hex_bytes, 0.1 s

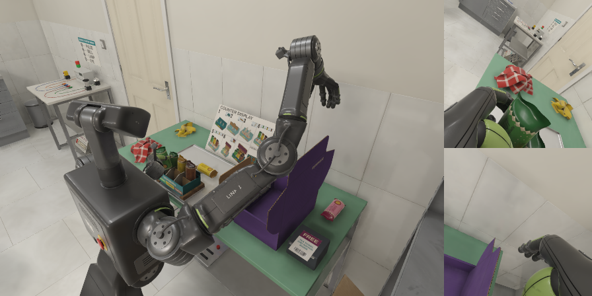R 289 351 782, 0 100 0, 82 0 57, 96, tips 15 -12 123, 21 106 124, 4 106 125, -13 107 122, -28 104 102. L -309 742 1105, 45 32 83, 89 -16 -42, 52, tips 15 -13 124, 23 -81 125, 7 -81 125, -11 -40 66, -22 -39 59. Base. Camera 1732, -1 54 84, 100 2 0

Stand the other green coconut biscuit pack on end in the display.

8008058038008008000008008008008008008008008008008008008008008008008157F97EA7EF7FD7F774D800800800800800800800800800800800800800800800800800800
